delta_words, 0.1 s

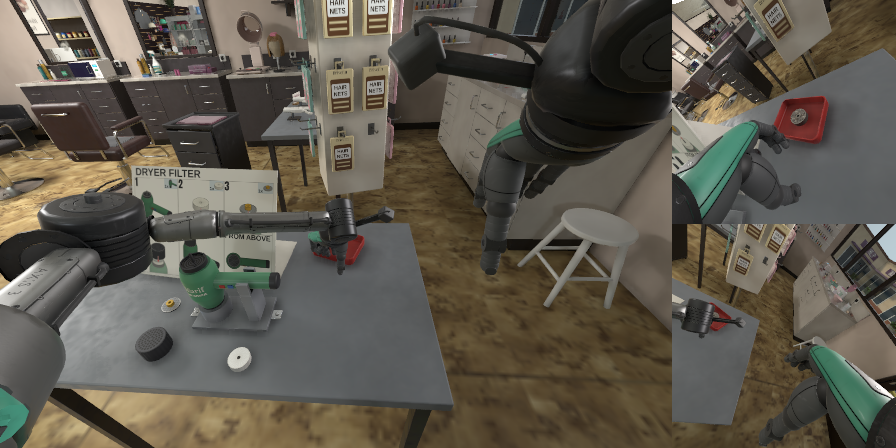R 158 186 238, 0 100 0, 37 0 93, 96, tips 15 -12 123, 21 106 124, 4 106 125, -13 107 122, -28 104 102. L -26 471 490, 0 100 0, 33 0 -94, 53, tips 15 -12 124, 24 -80 125, 6 -81 125, -10 -41 66, -21 -39 59. Base. Camera 541, -3 59 81, 100 5 0

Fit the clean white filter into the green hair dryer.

R right 0 tipaway 0 L left 4 near 63 tipnear 1 ccw 7 close 1t500500500i500500500m500500500r500500500l500500500 B500500500
